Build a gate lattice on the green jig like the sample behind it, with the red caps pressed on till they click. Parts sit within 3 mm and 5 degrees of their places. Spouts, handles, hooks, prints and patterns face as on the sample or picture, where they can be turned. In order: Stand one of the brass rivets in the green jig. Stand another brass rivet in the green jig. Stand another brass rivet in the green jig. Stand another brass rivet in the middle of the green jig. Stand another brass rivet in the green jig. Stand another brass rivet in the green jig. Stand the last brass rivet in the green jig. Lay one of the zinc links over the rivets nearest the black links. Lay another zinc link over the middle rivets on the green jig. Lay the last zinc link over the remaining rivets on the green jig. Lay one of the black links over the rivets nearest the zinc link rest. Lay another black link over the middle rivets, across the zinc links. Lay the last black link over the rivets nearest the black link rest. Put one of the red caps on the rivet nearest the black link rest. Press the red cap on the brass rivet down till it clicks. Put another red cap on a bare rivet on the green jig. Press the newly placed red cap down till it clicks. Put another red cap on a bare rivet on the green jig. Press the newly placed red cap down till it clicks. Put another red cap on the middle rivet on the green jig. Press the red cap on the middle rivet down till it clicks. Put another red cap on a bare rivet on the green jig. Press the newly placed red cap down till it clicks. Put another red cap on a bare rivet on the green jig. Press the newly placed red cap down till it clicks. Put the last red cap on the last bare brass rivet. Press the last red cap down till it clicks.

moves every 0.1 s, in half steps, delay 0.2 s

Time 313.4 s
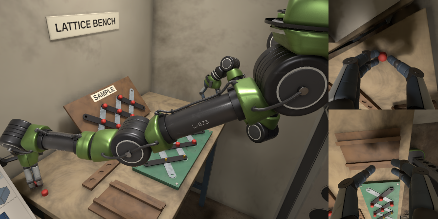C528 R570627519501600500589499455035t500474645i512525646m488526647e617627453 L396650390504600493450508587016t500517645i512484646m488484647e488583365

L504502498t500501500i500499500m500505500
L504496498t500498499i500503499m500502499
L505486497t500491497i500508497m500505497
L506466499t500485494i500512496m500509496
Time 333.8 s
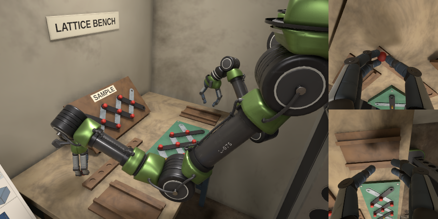C528 R570627519501600500589499455035t500474645i512525646m488526647e617627453 L443638397501600492488508599009t500513644i512485647m488489646e522615364

L640496551
L640496551499498498500
L640496551
L640496551499498498500
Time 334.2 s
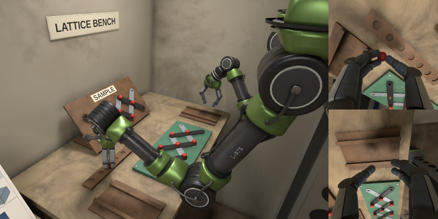C528 R570628519501600500589499455035t500474645i512525646m488526647e617627453 L465638405500600492487508599009t500513644i512485647m488489646e538621364

L640496551
L641496550502496499500
L640496551
L636498548
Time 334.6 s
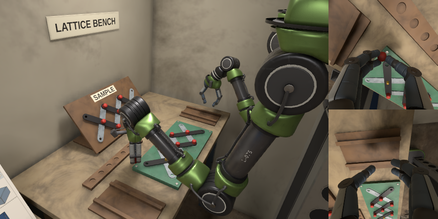C528 R570628519501600500589499455035t500474645i512525646m488526647e617627453 L486637414501600491486509599009t500513644i512485647m488489646e552625362

L620502543
L599504534
L571506524t500487495m500511495
L543506514
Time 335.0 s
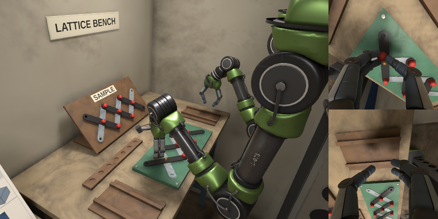C528 R571628519501600500589499455035t500474645i512525646m488526647e617627453 L506638421501600492485508599009t500513644i512485647m488489646e561626358

L523506506t500489496i500514495m500509496
Lt500491497i500511496m500506498
hold
Lt500490496
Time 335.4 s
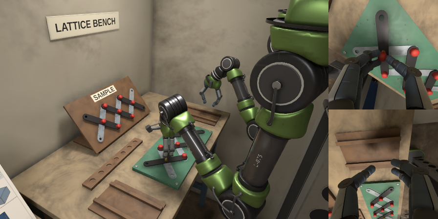C528 R570628519501600500589499455035t500474645i512525646m488526647e617627453 L511639423501600492485508599009t500514645i512485647m488489646e564627356

Lm500506497
hold
hold
hold
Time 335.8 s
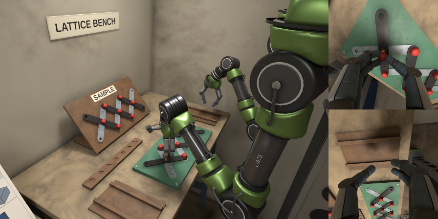C528 R570628519501600500589499455035t500474645i512525646m488526647e617627453 L511639423501600492485508599010t500514645i512485647m488489646e564627356

hold
L499500498
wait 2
L501502497
L501504497
L501510497
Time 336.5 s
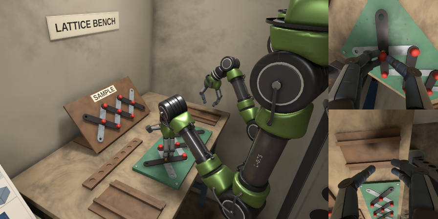C528 R570628519501600500589499455035t500474645i512525646m488526647e617627453 L511639423501600492485508599010t500514645i512485647m488489646e564627356

L499516498
L501522497
L501524497
L501520497500498500500
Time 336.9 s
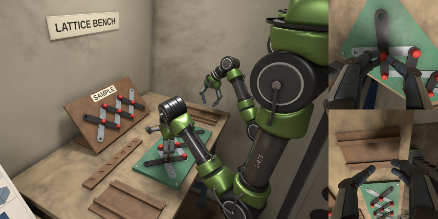C528 R571628519501600500589499455035t500474645i512525646m488526647e617627453 L511641423501600492485508599010t500514645i512485647m488489646e565627355

L502516499
L502510499
L502506499500500500500
Lt500489496i500512495
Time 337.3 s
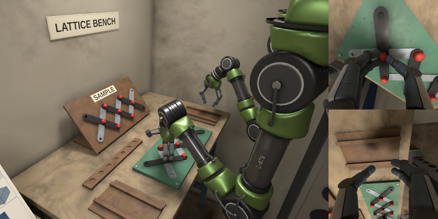C528 R571628519501600500589499455035t500474645i512525646m488526647e617627453 L511644423501600492485508598010t500513645i512485647m488489646e566627354

Lt500488495i500513495m500508497
Lt500486494i500514494m500509496
Li500515494m500510496
L502498499
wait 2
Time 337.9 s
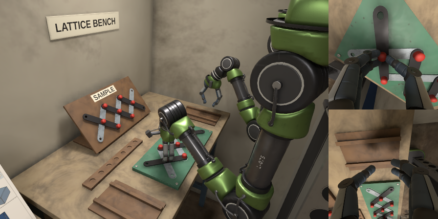C528 R570628519501600500589499455035t500474645i512525646m488526647e617627453 L511644423501600492485508598009t500513645i512485646m488489645e566627354

L501500497
Lt500488495i500513495m500508497
Lt500495498i500505498m500503499
Lt500501500i500499500m500499500
Lt500502500i500498500m500498500
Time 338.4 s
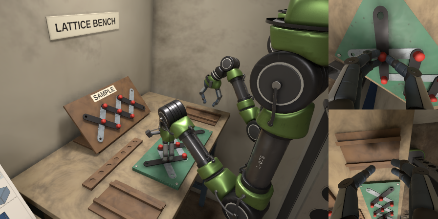C528 R570628519501600500589499455035t500474645i512525646m488526647e617627453 L511644423501600492485508599009t500513645i512485646m488489645e566627354

Lt500503500i500497500m500497500
hold
Lm500498500
Lt500501500m500498500
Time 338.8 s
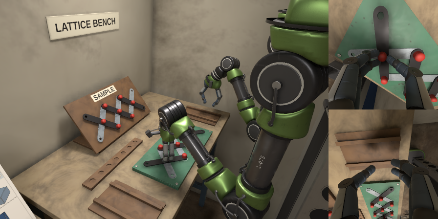C528 R571628519501600500589499455035t500474645i512525646m488526647e617627453 L511644423501600492485508598015t500516645i512482647m488487646e566627354

L502498499t500502500m500497500
L502492499504500500500
L499486498508500503500t500499501i500502500m500501501
L499480498510500502500t500496501i500505500m500503501
L499480498t500496500
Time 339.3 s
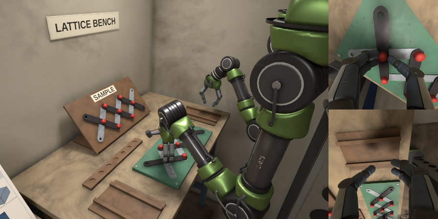C528 R570628519501600500589499455035t500474645i512525646m488526647e617627453 L511644423501600493485507599019t500519645i512482647m488483646e566627354

L501484497t500494500i500505500m500505500
Li500505500m500505500
Lt500494498i500504499m500505499
L502500499t500498500i500502500m500502500
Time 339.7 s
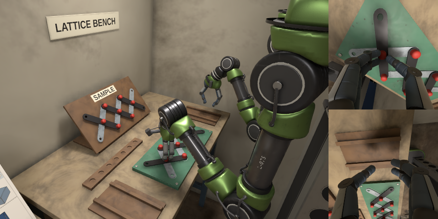C528 R571628519501600500589499455035t500474645i512525646m488526647e617627453 L511641423501600497485504599009t500513646i512487647m488488647e566627354

L502504499i500501500
L502510499
L502516499i500501500
L502522499
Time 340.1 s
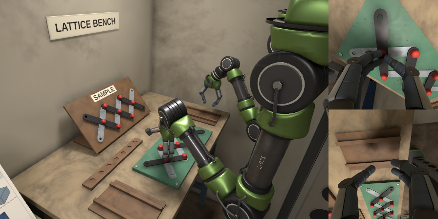C528 R570628519501600500589499455035t500474645i512525646m488526647e617627453 L511641423501600497485503599004t500510646i512489647m488490647e566627354

L501526497i500502500
L501532497t500501500
L501536497i500503500
L501536497t500502501i500504499m500502499
